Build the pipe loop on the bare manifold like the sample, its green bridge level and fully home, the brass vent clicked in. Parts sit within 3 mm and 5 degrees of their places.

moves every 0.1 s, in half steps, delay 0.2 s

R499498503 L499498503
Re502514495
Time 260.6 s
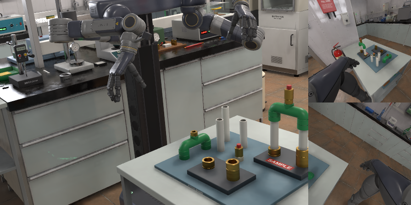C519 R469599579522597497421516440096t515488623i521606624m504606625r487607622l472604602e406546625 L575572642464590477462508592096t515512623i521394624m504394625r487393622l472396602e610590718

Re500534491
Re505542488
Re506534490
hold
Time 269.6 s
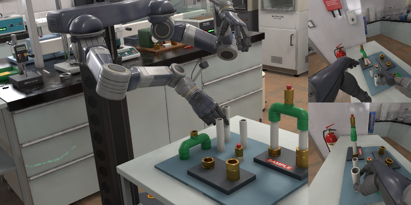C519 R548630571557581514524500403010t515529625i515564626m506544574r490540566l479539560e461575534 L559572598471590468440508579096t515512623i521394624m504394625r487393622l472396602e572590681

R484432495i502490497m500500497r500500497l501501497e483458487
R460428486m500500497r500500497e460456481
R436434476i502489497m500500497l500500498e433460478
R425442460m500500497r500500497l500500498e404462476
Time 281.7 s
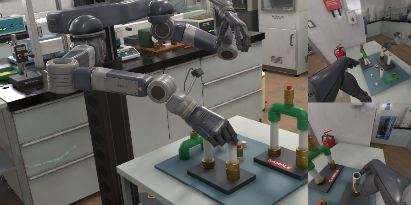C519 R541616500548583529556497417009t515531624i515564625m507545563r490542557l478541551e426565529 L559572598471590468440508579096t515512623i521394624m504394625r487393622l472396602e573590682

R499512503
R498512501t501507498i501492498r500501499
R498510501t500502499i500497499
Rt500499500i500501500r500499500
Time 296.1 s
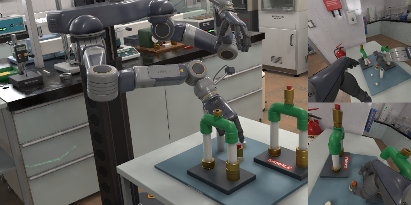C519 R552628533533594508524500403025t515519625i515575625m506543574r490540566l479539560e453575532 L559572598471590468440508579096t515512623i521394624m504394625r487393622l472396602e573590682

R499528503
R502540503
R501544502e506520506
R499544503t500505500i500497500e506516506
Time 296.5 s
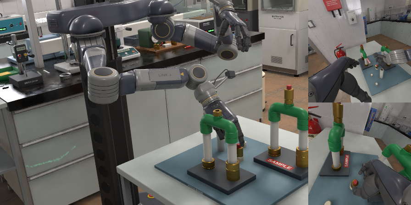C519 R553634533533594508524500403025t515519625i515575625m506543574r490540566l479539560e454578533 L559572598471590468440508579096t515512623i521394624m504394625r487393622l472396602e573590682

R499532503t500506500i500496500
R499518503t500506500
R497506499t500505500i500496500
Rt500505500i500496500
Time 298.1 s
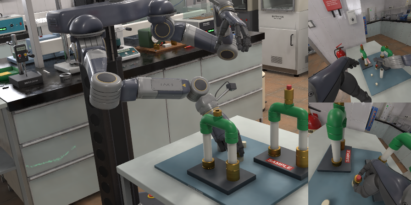C519 R553642533533594508524500403012t515527624i516564625m506543571r490540563l479539557e454581534 L559572598471590468440508579096t515512623i521394624m504394625r487393622l472396602e573590682

R500462500m500500497l500501498
R503440496m500500497r500501498l500501498e506470494
R508420491t501507498i501493498m500500497r500501498e507454492
R516406484t501508498i501492498r500501498l500501498e513452495
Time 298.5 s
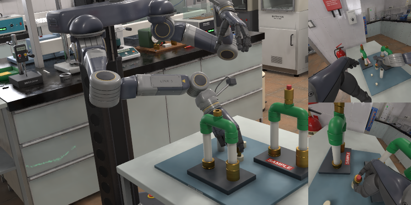C519 R553634532533594508524500403011t515527624i515564625m507544568r490540560l479540555e454578533 L559572598471590468440508579096t515512623i521394624m504394625r487393622l472396602e573590682

R520400479t501509498i501491498m500501498r500501498e518454499
R523398476t501510498i502490497m500501498r499501498l500501498e519450501
R524400477t501511498i502489497m500501498e523448503
R524400477m500501498r500501498e525454507
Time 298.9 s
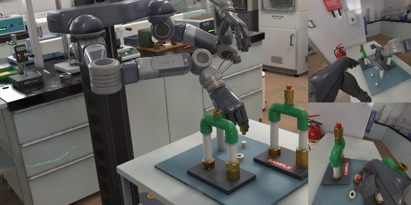C519 R558613528533594508524500403011t515528624i515564625m507544565r490542558l479541552e457567532 L559572598471590468440508579096t515512623i521394624m504394625r487393622l472396602e573590682

R513408470e515458506
R494424457e496464500
R467448445
R441470437
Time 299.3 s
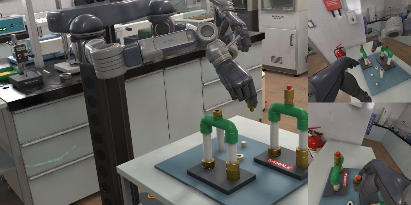C519 R561594521533594509524500403011t515528624i516563625m507545563r490542556l478541551e459557533 L560572598471590468440508579096t515512623i521394624m504394625r487393622l472396602e573590682

R420478448499502498500
R409474473e416492485
R413470492
R428474502
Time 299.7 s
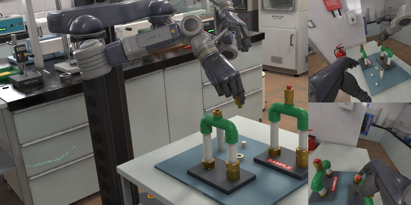C519 R545588510534594508524500403011t515528624i516563625m507545563r490542556l478541551e443556529 L559572598471590468440508579096t515512623i521394624m504394625r487393622l472396602e573590682

R452490504
R476508502
R491516500
hold
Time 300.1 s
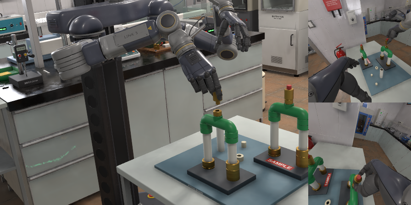C519 R534586510534594508524500403011t515528624i516563625m507545563r490542556l478541551e433556529 L559572598471590468440508579096t515512623i521394624m504394625r487393622l472396602e573590682

R499500503
hold
hold
hold
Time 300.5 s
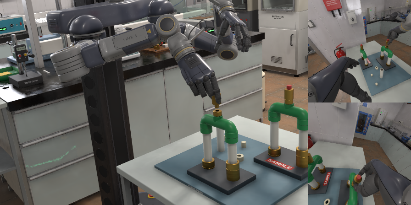C519 R534587510534594508524500403011t515528624i516563625m507545563r490542556l478541551e432557529 L559572598471590468440508579096t515512623i521394624m504394625r487393622l472396602e573590682

hold
R499498503
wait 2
R498500501498498501500
R500504500
R500508500
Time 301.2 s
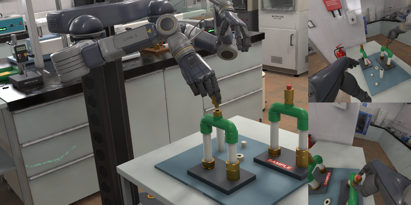C519 R534587510533594508524499403011t515528624i516563625m507545563r490542556l478541551e433557529 L559572598471590468440508579096t515512623i521394624m504394625r487393622l472396602e573590682

R499512503
R497514504
R498514501e500500500
R498508501e500498500
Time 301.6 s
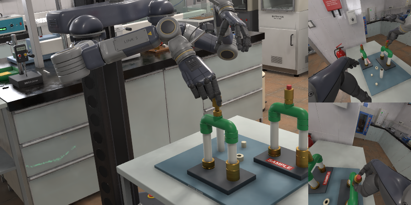C519 R534590510533594508524499403011t515528624i516563625m507545563r490542556l478541551e432558528 L559572598471590468440508579096t515512623i521394624m504394625r487393622l472396602e573590682

hold
hold
R498502501
R498506501t502508498i501492498
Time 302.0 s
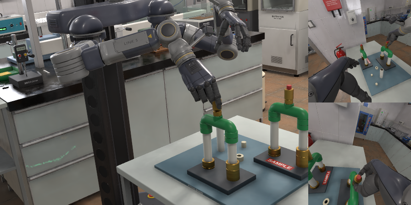C519 R534591510533594508524499403011t515528624i516563625m507545563r490542556l478541551e432558528 L559572598471590468440508579096t515512623i521394624m504394625r487393622l472396602e573590682

R499506503t500503499i500497499
Rt500499500i500501500
R499502503t499498500i500502500
Rt499497500i500503500
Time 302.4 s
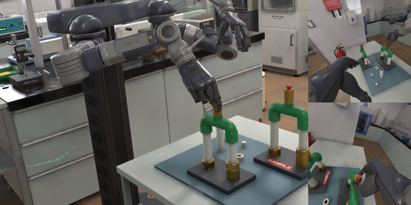C519 R534592510533594507524499403013t515527624i515564625m507545563r490542556l478541551e432559528 L559572598471590468440508579096t515512623i521394624m504394625r487393622l472396602e573590682

Rt500496500i500504500
Rt500492500i500509500m500499505r500499502l500499502
Ri500508500m500498507r500498506l500498506
R497490502t500496500m500498507r500500505
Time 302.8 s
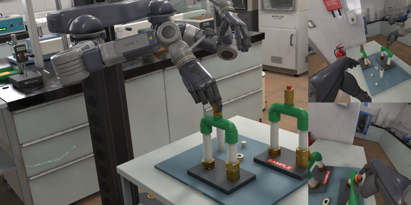C519 R534593510533594508524499403020t515522624i515570625m507545564r490542557l478541552e432559528 L559572598471590468440508579096t515512623i521394624m504394625r487393622l472396602e573590682

R496478500497500499500m500500506r500499503l500499503
R495460498494502501500m499500504r500500502l501500502
R495446496488502502500m499500503
R503452494480502505500r500500502e518462504
